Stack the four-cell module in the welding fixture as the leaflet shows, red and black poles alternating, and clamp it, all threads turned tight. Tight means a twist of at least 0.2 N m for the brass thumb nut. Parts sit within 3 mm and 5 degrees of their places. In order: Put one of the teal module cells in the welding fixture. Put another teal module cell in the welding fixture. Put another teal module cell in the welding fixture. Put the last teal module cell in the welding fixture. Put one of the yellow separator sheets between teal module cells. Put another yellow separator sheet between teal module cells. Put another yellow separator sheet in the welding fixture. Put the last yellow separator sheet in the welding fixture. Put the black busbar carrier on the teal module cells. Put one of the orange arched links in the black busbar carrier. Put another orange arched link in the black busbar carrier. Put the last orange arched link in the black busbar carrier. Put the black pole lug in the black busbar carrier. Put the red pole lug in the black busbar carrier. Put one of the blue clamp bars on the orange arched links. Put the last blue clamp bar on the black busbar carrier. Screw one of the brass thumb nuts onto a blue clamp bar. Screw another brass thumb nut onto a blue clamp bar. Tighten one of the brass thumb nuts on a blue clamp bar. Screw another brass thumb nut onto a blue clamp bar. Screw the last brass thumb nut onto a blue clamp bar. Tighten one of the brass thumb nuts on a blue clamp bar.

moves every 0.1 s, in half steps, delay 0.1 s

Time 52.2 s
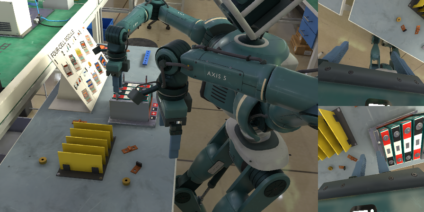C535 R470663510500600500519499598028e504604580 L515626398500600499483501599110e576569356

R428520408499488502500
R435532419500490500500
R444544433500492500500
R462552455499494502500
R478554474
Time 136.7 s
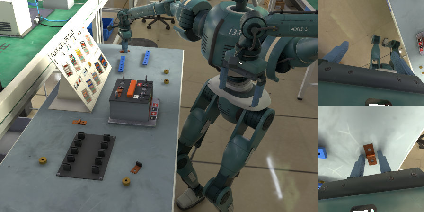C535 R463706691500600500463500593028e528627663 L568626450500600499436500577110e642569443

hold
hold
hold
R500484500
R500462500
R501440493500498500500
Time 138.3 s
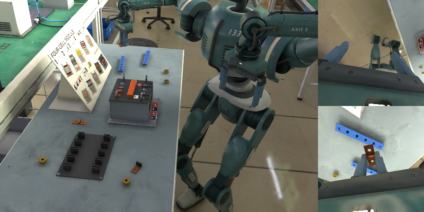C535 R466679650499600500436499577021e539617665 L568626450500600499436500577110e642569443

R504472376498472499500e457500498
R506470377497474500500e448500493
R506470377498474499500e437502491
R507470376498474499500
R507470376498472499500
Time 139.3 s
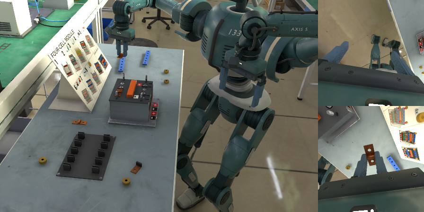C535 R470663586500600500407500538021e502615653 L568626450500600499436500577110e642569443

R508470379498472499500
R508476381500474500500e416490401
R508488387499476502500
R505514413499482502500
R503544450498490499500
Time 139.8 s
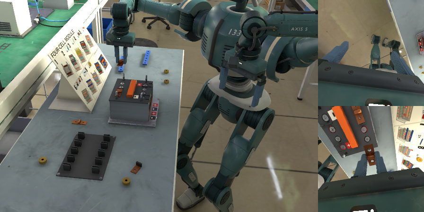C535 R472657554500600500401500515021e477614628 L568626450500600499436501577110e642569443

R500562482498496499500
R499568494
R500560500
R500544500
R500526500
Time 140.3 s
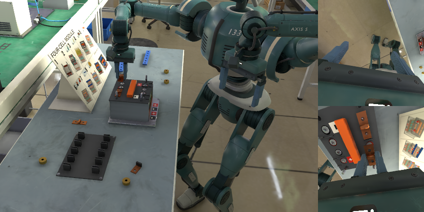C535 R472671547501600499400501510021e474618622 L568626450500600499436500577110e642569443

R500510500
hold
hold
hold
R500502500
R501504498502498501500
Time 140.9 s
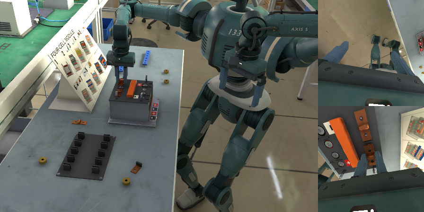C535 R472675547501600499400501510021e474619623 L568626450500600499436500577110e642569443

R501508498
R500510500
R500512500
R500512500
R500512500
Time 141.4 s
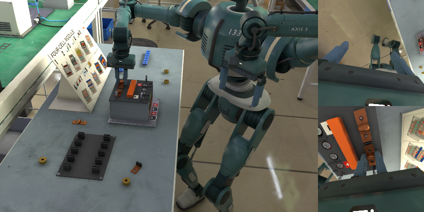C535 R472677547500600500400500509021e474619622 L568626450500600499436500577110e642569443

R500510500
hold
hold
R500502500500500500512
hold
hold
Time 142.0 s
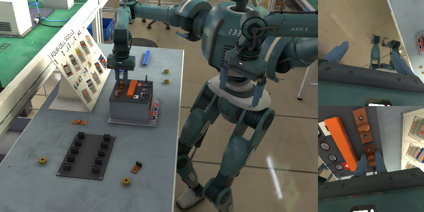C535 R472678547500600500400500509021e474620622 L568626450500600499436500577110e642569443

hold
R500490500
R500466500
R498440499500502500505
R498418496499504502500
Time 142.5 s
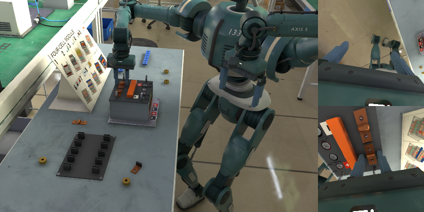C535 R472676547500600500400500509033e474619622 L568626450500600499436500577110e642569443

R492416488497516500500e495472491 Le502500501
R479432469492538501500
R464456452490560502500
R458478441489572504500
R453492437486578507500
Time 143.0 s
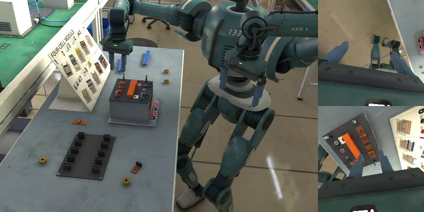C535 R468658541498600495406500534038e472614618 L568626450500600499436500577110e643569443

R452498439488580508500
R451500441489580509500
R449504439493580512500e484490437
R448512441494578513500
R444526443496580515500
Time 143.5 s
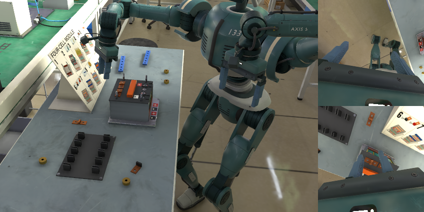C535 R455657525485599492452500588038e468613603 L568626450500600499436501577110e642569443

R442552451497572513500
R443582465498554512500
R449606480499534507500
R458614494499516504500
R467610501
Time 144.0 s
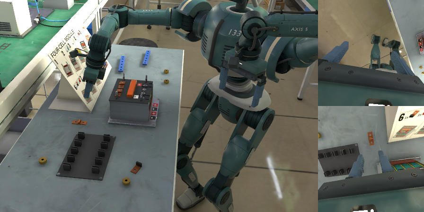C535 R441673514473596502506499600038e466618587 L568626450500600499436500577110e643569443

R475594505
R481574505
R486552501
R492534501
R496516502
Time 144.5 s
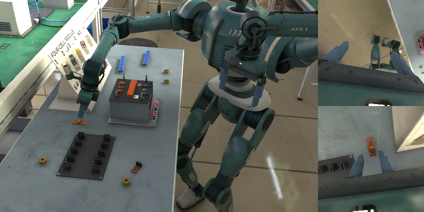C535 R434695514472596502508500600038e467628584 L568626450500600499436500577110e643569443

hold
R500500500
hold
R499504502
R492516504
R488528505
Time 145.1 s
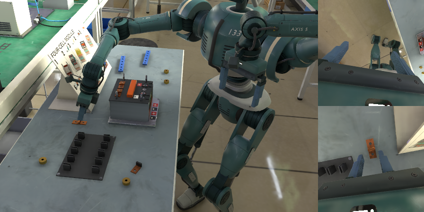C535 R433697514472596502507500600038e467629584 L568626450500600500436500577110e642569443

R489532504
R492530501
R492522501
R494516501498500499462
hold
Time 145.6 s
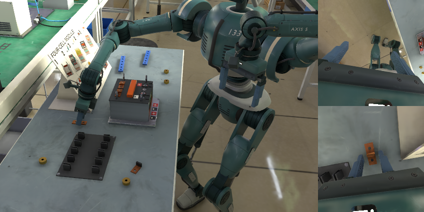C535 R431704515472596502507500600038e468632583 L568626450500600499436500577110e643569443

R500502500
hold
hold
hold
R503492500
R508470499
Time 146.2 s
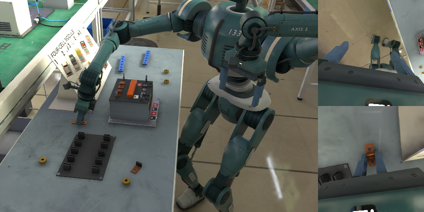C535 R430706515473596502507500600021e468633583 L568626450500600499436500577110e643569443

R517442498e494468513
R527412499500498500500
R534394500500496500500
R541386501501492498500
R546386504501488498500
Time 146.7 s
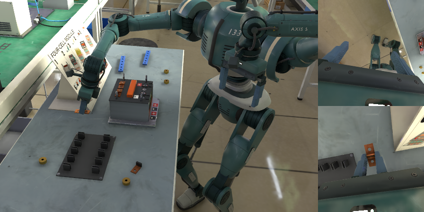C535 R435691515472596501506501600021e466625587 L568626450500600499436500577110e642569443

R552386507500480500500
R561392512500472500500
R571400515501464498500
R579412521501452498500e505464541
R586430528501438498500e509468549
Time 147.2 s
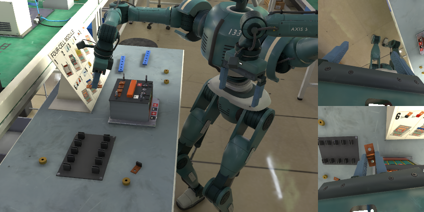C535 R451660517473596495485501599021e466614594 L568626450500600500436500577110e642569443

R591452534500428500500
R591476537501424498500
R589494537501424498500
R586506538501424498500
R586514538501424498500
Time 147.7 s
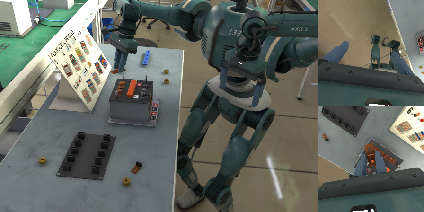C535 R474649526480596481430500572021e469610609 L568626450500600500436500577110e642569443

R584528539501424498500
R577546536500432500500
R561566527500446500500
R541576519501464498500
R521574509501480498500e507516514
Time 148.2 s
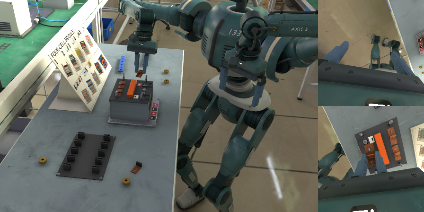C535 R494659536495596473402500518021e473615621 L568626450500600500436500577110e642569443

R507564504e504514511
R502546501
R500530500
R500514500
hold
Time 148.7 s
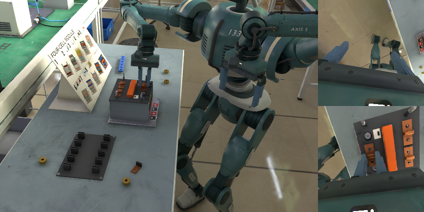C535 R497673537498596473400501509021e475620623 L568626450500600500436500577110e643569443

hold
hold
R498502499
R498504499
R500508500
R500510500
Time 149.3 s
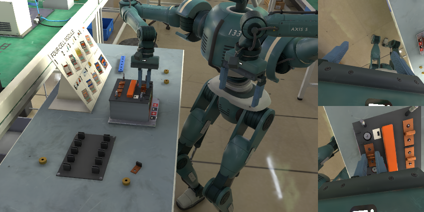C535 R497674537498596473400501509021e474620623 L568626450500600499436500577110e643569443

R500512500
R500512500
R500512500
R500508500
R500504500
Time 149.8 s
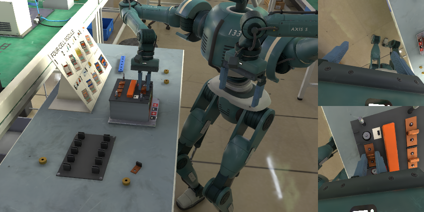C535 R497678537498596473400501509021e475621623 L568626450500600499436500577110e643569443

hold
hold
R500502500500500500512
hold
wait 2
R500488500
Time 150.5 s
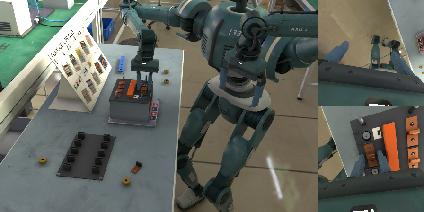C535 R497678537498596473400501509033e475621623 L568626450500600499436500577110e643569443

R500464500
R500438500500498503489
R501418496
R502418476503490500500
R502434442506476499500
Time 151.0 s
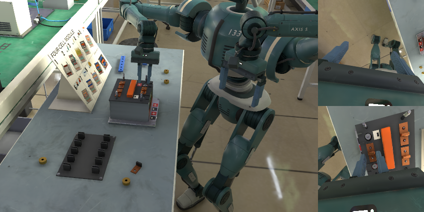C535 R497666537497596473400499508022e474618622 L568626450500600499436500577110e643569443

R502456408508464499500e459478380
R504480386510456501500e466482357
R503494378512450502500e479484350
R503500375512448505500
R500500375509450505500
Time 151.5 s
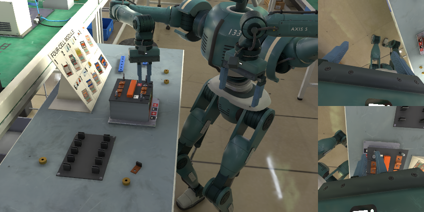C535 R497656513505598482403500475022e466612591 L568626450500600499436501577110e642569443

R500502375509450505500
R500504375509448508500
R500508375509448508500
R499516377506450508500
R496532380505452509500
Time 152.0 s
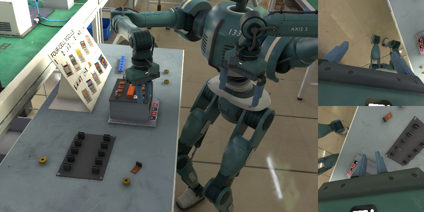C535 R497657480505600494425500434022e473611554 L568626450500600499436501577110e642569443

R496556392505456509500
R495584418502466507500
R495604449501480506500
R495614478
R495610493499498502500
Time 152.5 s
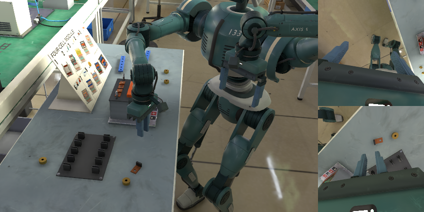C535 R497673456501600500451500413022e491617530 L568626450500600499436501577110e642569443

R494594501
R497572500
R499550502499500502500
R500532500
hold
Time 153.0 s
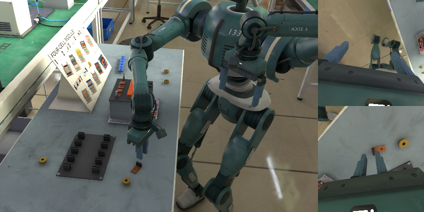C535 R497694455500600500452500412022e494628529 L568626450500600499436500577110e642569443

hold
hold
R492512501
R486524498
R487532500
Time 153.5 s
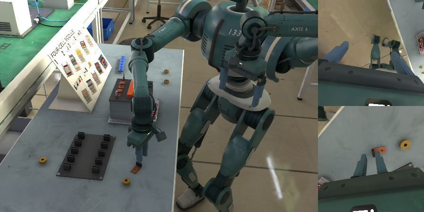C535 R497696455500600499452499412022e494629529 L568626450500600499436500577110e642569443

R493530499
R497526500
R500518500500500500478
R500510500
R500504500
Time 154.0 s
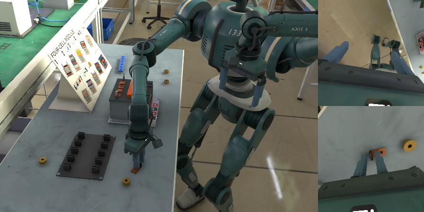C535 R494704455500600500452500412020e496633528 L568626450500600499436500577110e642569443

hold
hold
hold
R499498502
R498478506500502500500
R496454515500508500500
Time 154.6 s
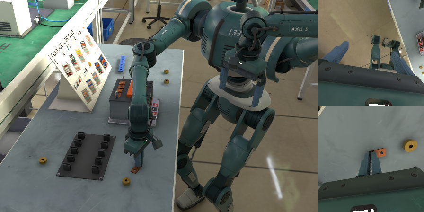C535 R494704455500600500452500412006e496633528 L568626450500600499436500577110e642569443

R488434539500520500500
R479426569501532498500
R474426590501540498500
R475432602503546500500
R482434605503548500500
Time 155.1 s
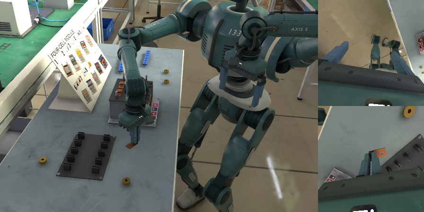C535 R490687471500600499431499427006e481625542 L568626450500600500436500577110e643569443

R491432604501550498500
R502432606501550498500
R512432607501552498500
R525432604503552500500
R533434601503550500500
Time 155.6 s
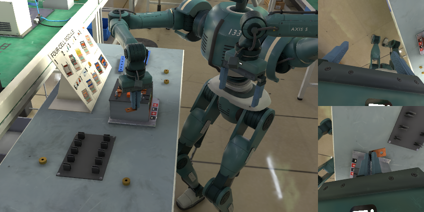C535 R490669498500600499406500465006e468616568 L568626450500600500436500577110e643569443

R544442597501548498500
R548456592501546498500
R544492576503538500500
R533528554501530498500e499506538
R520554532501518498500e499520523
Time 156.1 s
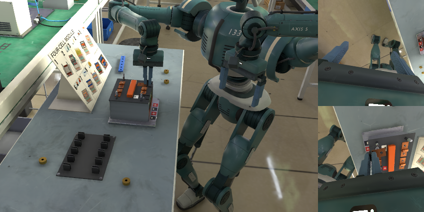C535 R501660521500600500400500503006e466611586 L568626450500600500436500577110e642569443

R507560514e499522510
R502552504e500526500
R500538500500500500500e500518500
R500518500
R500506500
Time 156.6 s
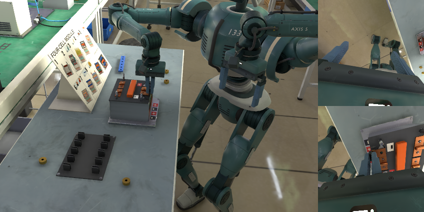C535 R503673524500600501400500509006e466616589 L568626450500600499436500577110e642569443

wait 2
R498502499
R496504499
R496506499497502500500
hold
R500506500500500500500
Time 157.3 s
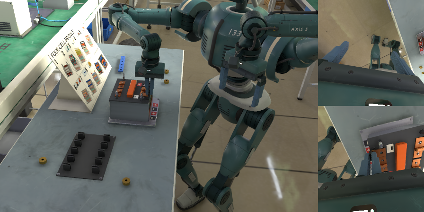C535 R502674524500600500400500509006e466616590 L568626450500600499436500577110e643569443

R500510500
R500512500
R500512500
R500510500
R500508500
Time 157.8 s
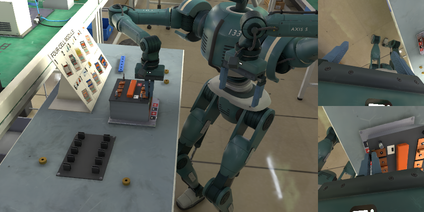C535 R502676524500600500400500509006e466618590 L568626450500600499436500577110e643569443

hold
R500500500
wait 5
R499500502500500500513
hold
hold
